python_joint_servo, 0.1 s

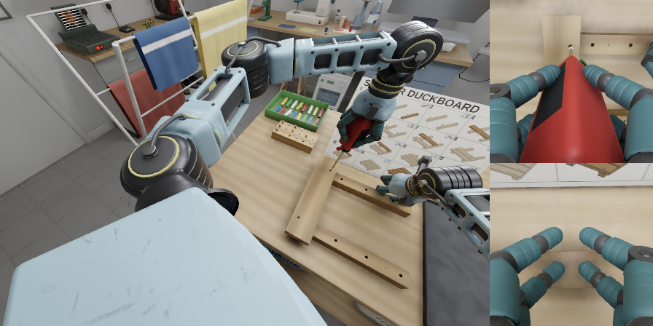R joints 83 -4 -101 48 -103 52 -59, 636 81 52, 43 23 -88, 47 -88 0, 14, tips 19 -15 131, 19 15 131, -19 15 131, -19 -14 131. L joints 97 44 -86 83 -86 99 -21, 534 235 210, 0 0 -100, 48 -88 0, 17, tips 19 17 130, 19 -17 130, -19 -17 130, -19 18 130. Torso joints 740. Base. Head 60 52. Camera 88 66 554, 31 54 -78, 87 -50 0
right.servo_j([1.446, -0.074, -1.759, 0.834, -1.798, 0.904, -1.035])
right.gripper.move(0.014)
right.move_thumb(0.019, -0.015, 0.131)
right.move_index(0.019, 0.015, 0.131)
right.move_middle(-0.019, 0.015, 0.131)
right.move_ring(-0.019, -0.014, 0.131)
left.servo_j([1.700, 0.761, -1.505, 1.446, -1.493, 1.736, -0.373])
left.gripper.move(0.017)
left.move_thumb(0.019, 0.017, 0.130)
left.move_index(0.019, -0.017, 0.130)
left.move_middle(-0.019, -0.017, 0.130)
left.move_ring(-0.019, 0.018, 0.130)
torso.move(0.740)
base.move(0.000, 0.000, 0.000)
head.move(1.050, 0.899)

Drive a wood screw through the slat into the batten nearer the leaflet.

right.servo_j([1.432, -0.087, -1.760, 0.805, -1.793, 0.898, -1.053])
right.move_middle(-0.019, 0.022, 0.133)
right.move_ring(-0.019, -0.020, 0.133)
left.servo_j([1.682, 0.758, -1.513, 1.435, -1.500, 1.720, -0.383])
left.gripper.move(0.003)
left.move_thumb(0.018, -0.012, 0.115)
left.move_index(0.023, 0.028, 0.094)
left.move_middle(-0.015, 0.029, 0.091)
left.move_ring(-0.015, -0.028, 0.090)
torso.move(0.739)
